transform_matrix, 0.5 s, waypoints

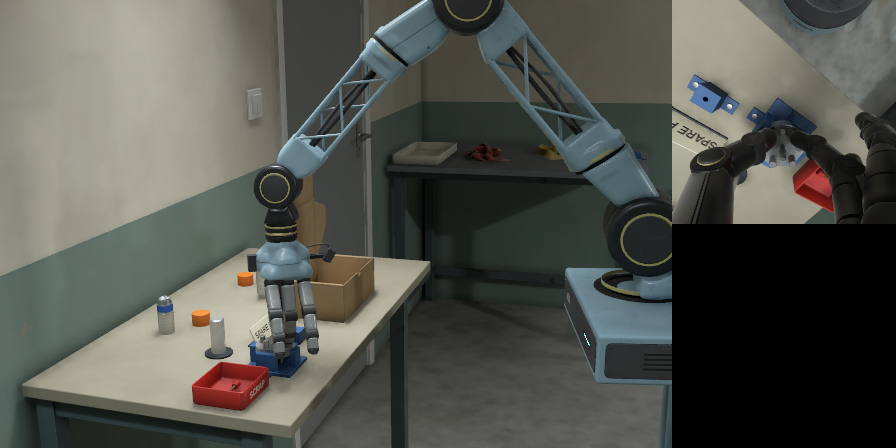R 701 1 70, -2 5 -100, -37 93 5, 15, tips 0 -21 175, 30 96 176, 0 17 178, -30 95 176. Camera 410 1444 641, 13 -96 -24, -99 -12 -3
matrix: -0.929 -0.369 -0.015 0.701 -0.369 0.928 0.053 0.001 -0.005 0.055 -0.998 0.070; gripper: 0.015; thumb: 0.000 -0.021 0.175; index: 0.030 0.096 0.176; middle: 0.000 0.017 0.178; ring: -0.030 0.095 0.176

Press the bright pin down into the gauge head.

matrix: -0.929 -0.369 -0.016 0.701 -0.369 0.928 0.053 0.000 -0.005 0.055 -0.998 0.089; gripper: 0.016; thumb: 0.000 -0.022 0.175; index: 0.030 0.095 0.176; ring: -0.030 0.095 0.177
